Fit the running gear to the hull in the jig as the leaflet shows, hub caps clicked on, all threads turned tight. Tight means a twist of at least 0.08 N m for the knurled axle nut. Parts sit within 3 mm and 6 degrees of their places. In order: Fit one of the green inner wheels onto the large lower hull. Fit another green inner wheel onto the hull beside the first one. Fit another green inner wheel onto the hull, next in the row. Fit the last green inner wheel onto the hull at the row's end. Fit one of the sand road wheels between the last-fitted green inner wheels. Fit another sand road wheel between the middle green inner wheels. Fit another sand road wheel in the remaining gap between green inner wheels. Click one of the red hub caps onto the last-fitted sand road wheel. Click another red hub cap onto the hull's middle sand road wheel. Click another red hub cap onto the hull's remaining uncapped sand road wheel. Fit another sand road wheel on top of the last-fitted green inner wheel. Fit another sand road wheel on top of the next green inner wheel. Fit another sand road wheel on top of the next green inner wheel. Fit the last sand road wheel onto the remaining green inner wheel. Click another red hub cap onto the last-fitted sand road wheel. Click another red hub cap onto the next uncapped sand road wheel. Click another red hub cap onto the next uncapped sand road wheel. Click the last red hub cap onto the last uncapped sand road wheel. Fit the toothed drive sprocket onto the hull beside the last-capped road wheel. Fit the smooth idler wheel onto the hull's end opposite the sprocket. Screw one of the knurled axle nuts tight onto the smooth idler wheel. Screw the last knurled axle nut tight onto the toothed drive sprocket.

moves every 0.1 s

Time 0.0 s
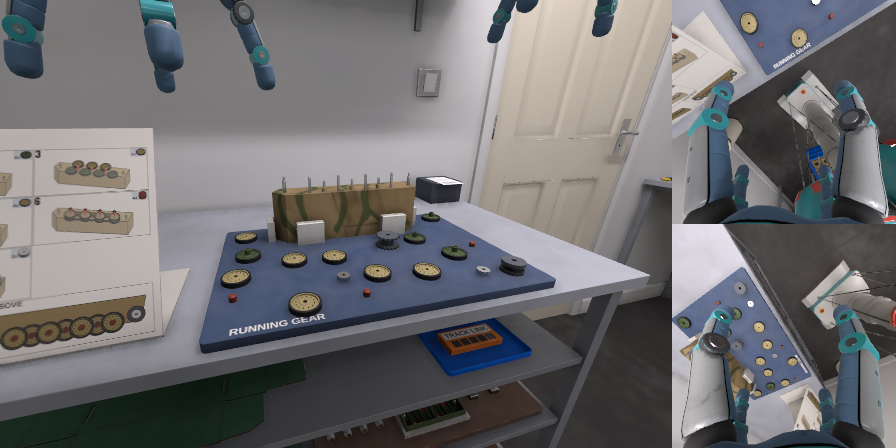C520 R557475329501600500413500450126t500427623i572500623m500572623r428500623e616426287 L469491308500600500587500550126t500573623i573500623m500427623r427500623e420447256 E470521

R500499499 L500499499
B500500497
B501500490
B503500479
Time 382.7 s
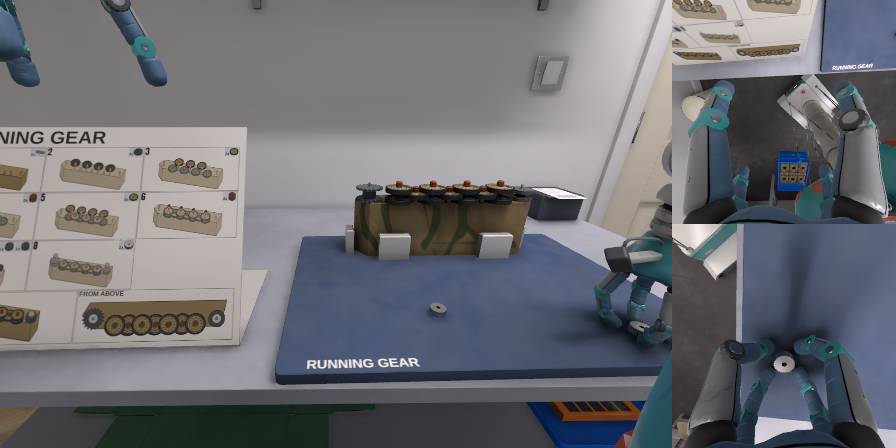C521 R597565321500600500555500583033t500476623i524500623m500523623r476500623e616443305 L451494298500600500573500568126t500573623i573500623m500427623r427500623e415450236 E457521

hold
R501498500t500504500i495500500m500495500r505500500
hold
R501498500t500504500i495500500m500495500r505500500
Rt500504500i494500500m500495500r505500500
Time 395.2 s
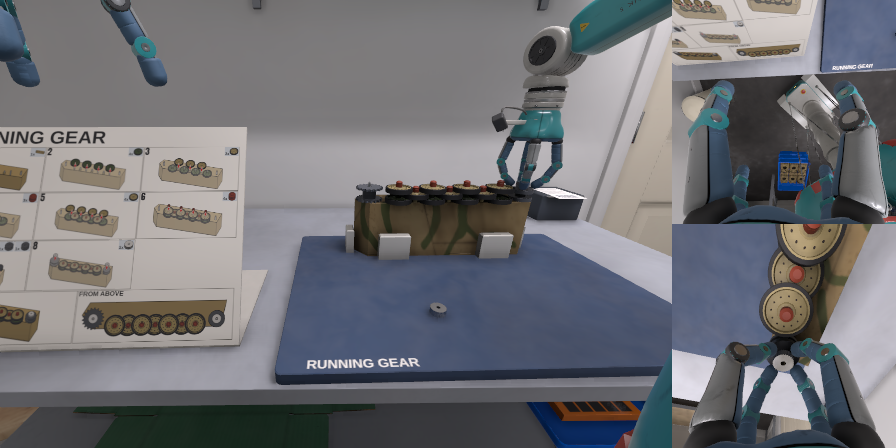C521 R589531382499600500538501592026t500480623i519500623m500519623r481500623e611451318 L451494297500600500573500568126t500573623i573500623m500427623r427500623e415450236 E457521

R500499499500449500500
R500498500500451500500
R501499500500468500500
R501499499500488500500
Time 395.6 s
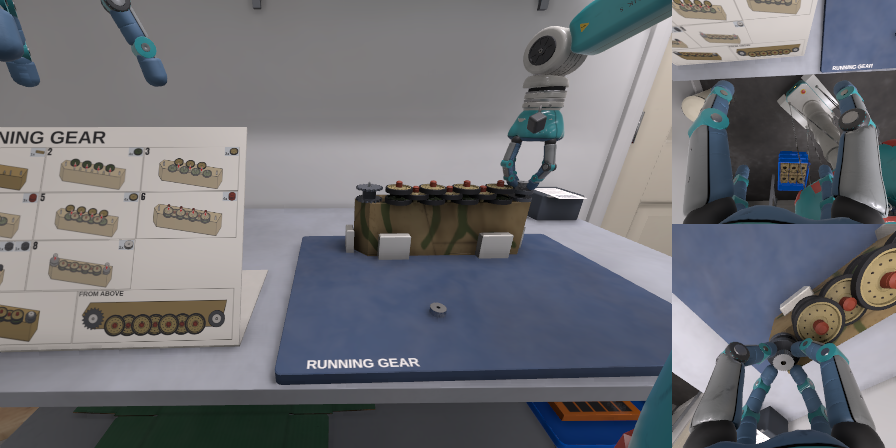C521 R589531382499600499482501598026t500480623i519500623m500519623r481500623e611451318 L451494297500600500573500568126t500573623i573500623m500427623r427500623e415450236 E457521

hold
hold
Rt500503500i496500500m500497500r503500500
R500498499t500505500i495500500m500495500r505500500
Rt500505500i494500500
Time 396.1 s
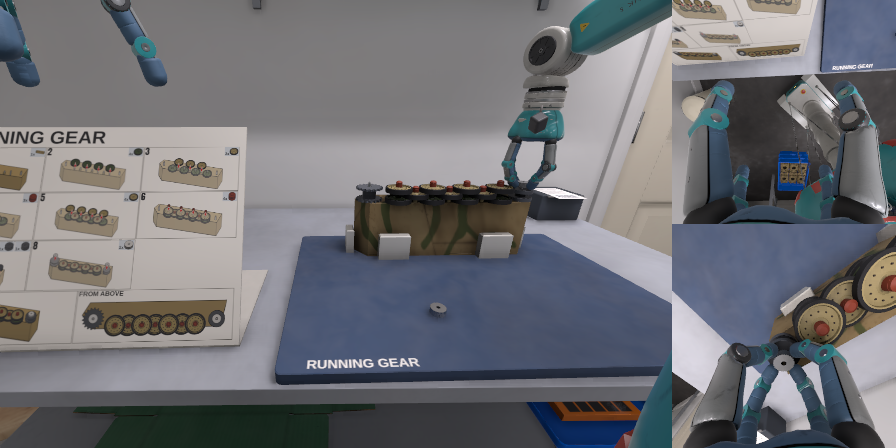C521 R589531382499600499481501598023t500482623i518500623m500518623r482500623e611451318 L451494298500600500573500568126t500573623i573500623m500427623r427500623e415450236 E457521

Rt500505500i494500500m500495500r505500500
R501499500t500501500i498500500m500499500r501500500
R501499500500504500500t500504498i493500497m500493497r507500497
R501500500500522500500t500508495i487500492m500488493r512500493
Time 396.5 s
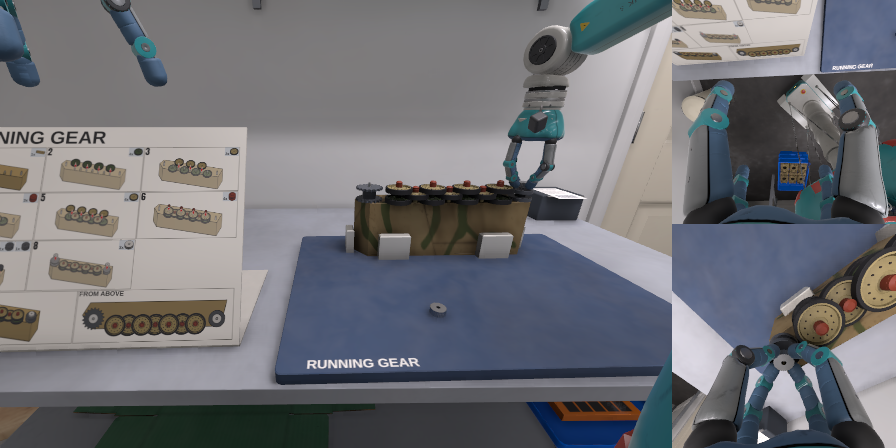C521 R589531382499600499484501599018t500485624i515500624m500516624r484500624e611451318 L451494298500600500573500568126t500573623i573500623m500427623r427500623e415450236 E457521

R500499500500541500500t500511494i484500490m500485491r516500491
R500499500500549500500m500486492r515500492
R501498499500551500500i485500492r514500493
R501498499500551500500m500487493
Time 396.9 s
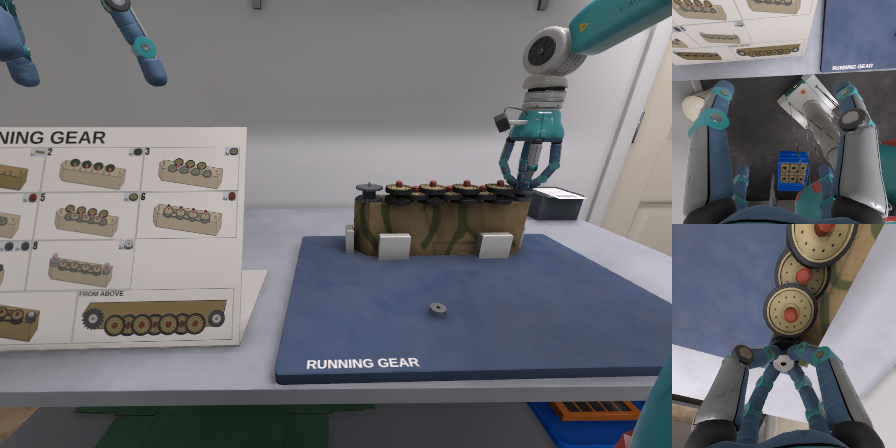C521 R589531382499600499550501587015t500486623i514500623m500514622r485500623e611451318 L451494298500600500573500568126t500573623i573500623m500427623r427500623e415450236 E457521

R500498500500551500500
R500498500500552500500
R501498499500551501500
R500498499500551501500e502502499
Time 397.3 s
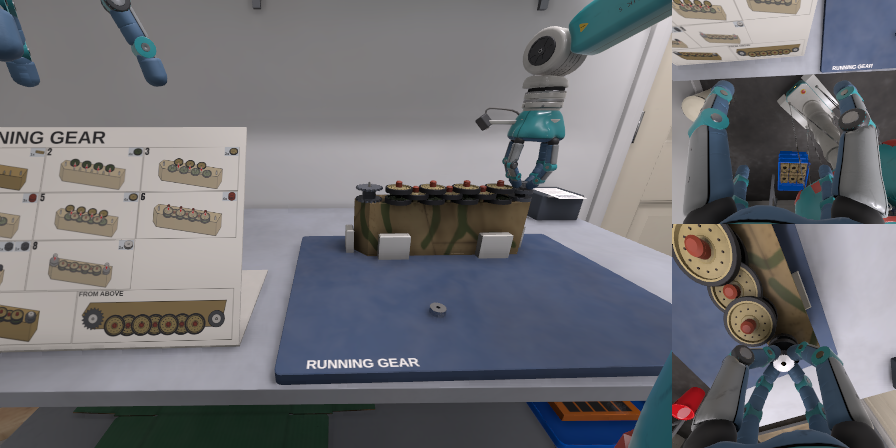C521 R589531382499600499596501527015t500486623i514500623m500514622r485500623e611451318 L451494298500600500573500568126t500573623i573500623m500427623r427500623e414450236 E457521

R500498499500552500500
R500498499499552500500
R501498499499551500500
R500498499500551500500
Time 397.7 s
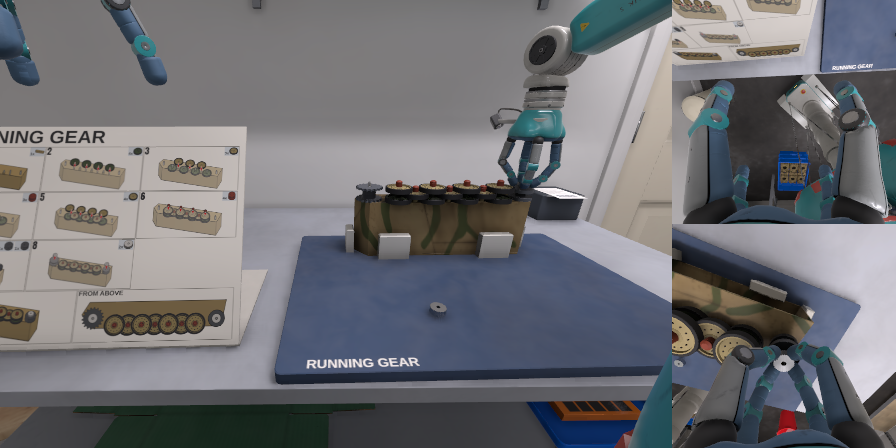C521 R589531382499600499588500452015t500486623i514500623m500515622r485500623e611451318 L451494298500600500573500568126t500573623i573500623m500427623r427500623e415450236 E457521

R500498499500551500500
R500498499500551500500
R500498500499551500500
R500498500499551500500
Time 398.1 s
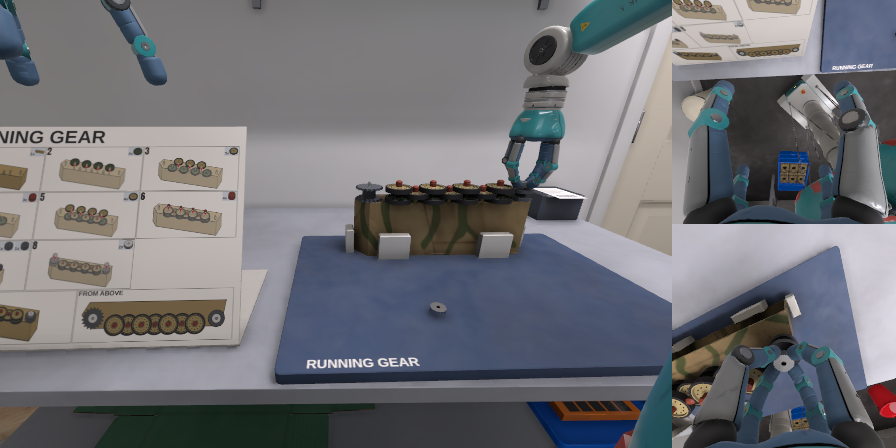C521 R589531382499600499529499404015t500486623i514500623m500515622r485500623e611451318 L451494298500600500573500568126t500573623i573500623m500427623r427500623e415450236 E457521

R500498499500552500500
R500498499500552500500
R500498499500551500500
R500498500500551500500
